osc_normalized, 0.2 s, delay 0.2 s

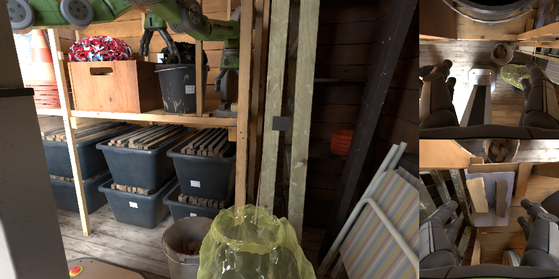R 680 -393 973, 5 0 -100, 1 100 0, 113, tips 18 -64 147, 18 65 147, -18 65 147, -18 -65 147. L 522 -102 1130, 13 1 -99, 0 -100 -1, 126, tips 18 74 147, 18 -74 147, -18 -74 147, -18 74 147. Camera -404 -633 1022, 92 29 -26, 30 -95 0

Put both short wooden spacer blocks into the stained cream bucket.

[-0.001, -0.003, -0.077, 0.000, 0.000, 0.000, -0.79, 0.000, 0.000, 0.000, 0.000, 0.000, 0.000, 0.000, 0.000, 0.000, 0.000, 0.000, 0.000, -0.001, 0.004, -0.076, 0.000, 0.000, 0.000, -1.00, 0.000, 0.000, 0.000, 0.000, 0.000, 0.000, 0.000, 0.000, 0.000, 0.000, 0.000, 0.000]
